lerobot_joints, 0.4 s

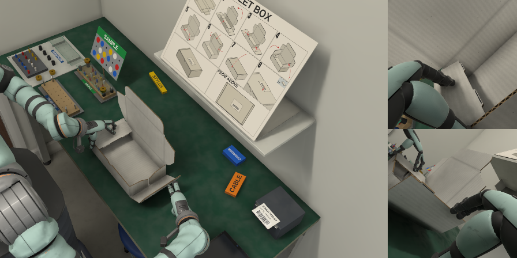R joints 9 40 -8 86 131 -70 -63, 440 -250 83, 24 53 -82, 35 74 58, 75, tips 13 -3 105, 18 83 106, 4 85 106. L joints 36 39 -70 120 27 -105 120, 402 103 63, 21 2 -98, -98 -6 -21, 81, tips 11 11 103, 18 -81 106, 4 -93 103. Torso joints 298. Base. Camera 11 -763 1216, 45 47 -76, 77 -63 6
{"right_j1.pos": 9.5, "right_j2.pos": 40.3, "right_j3.pos": -7.6, "right_j4.pos": 86.2, "right_j5.pos": 130.9, "right_j6.pos": -70.3, "right_j7.pos": -62.7, "right_grip.pos": 93, "right_thumb_x.pos": 12.7, "right_thumb_y.pos": -3.1, "right_thumb_z.pos": 105.2, "right_index_x.pos": 17.9, "right_index_y.pos": 83.1, "right_index_z.pos": 106.0, "right_middle_x.pos": 3.5, "right_middle_y.pos": 85.0, "right_middle_z.pos": 105.6, "left_j1.pos": 36.3, "left_j2.pos": 38.7, "left_j3.pos": -69.5, "left_j4.pos": 119.7, "left_j5.pos": 26.7, "left_j6.pos": -104.9, "left_j7.pos": 119.5, "left_grip.pos": 100, "left_thumb_x.pos": 10.9, "left_thumb_y.pos": 10.7, "left_thumb_z.pos": 102.6, "left_index_x.pos": 17.8, "left_index_y.pos": -81.5, "left_index_z.pos": 106.5, "left_middle_x.pos": 4.1, "left_middle_y.pos": -93.3, "left_middle_z.pos": 102.8, "t1.pos": 298.0, "forward.pos": 0.0, "left.pos": 0.0, "turn_left.pos": 0.0}

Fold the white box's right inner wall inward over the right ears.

{"right_j1.pos": 9.7, "right_j2.pos": 37.1, "right_j3.pos": -7.8, "right_j4.pos": 82.8, "right_j5.pos": 131.2, "right_j6.pos": -71.0, "right_j7.pos": -66.5, "right_grip.pos": 79, "right_thumb_x.pos": 12.8, "right_thumb_y.pos": 2.5, "right_thumb_z.pos": 104.8, "right_index_x.pos": 17.9, "right_index_y.pos": 76.6, "right_index_z.pos": 105.9, "right_middle_x.pos": 3.6, "right_middle_y.pos": 77.1, "right_middle_z.pos": 105.5, "left_j1.pos": 36.4, "left_j2.pos": 38.9, "left_j3.pos": -69.5, "left_j4.pos": 118.5, "left_j5.pos": 27.8, "left_j6.pos": -103.3, "left_j7.pos": 119.2, "left_grip.pos": 87, "left_thumb_x.pos": 12.5, "left_thumb_y.pos": 5.8, "left_thumb_z.pos": 105.0, "left_index_x.pos": 17.9, "left_index_y.pos": -83.9, "left_index_z.pos": 105.7, "left_middle_x.pos": 3.7, "left_middle_y.pos": -84.5, "left_middle_z.pos": 105.6, "t1.pos": 297.6, "forward.pos": -0.1, "left.pos": 0.1, "turn_left.pos": 0.0}
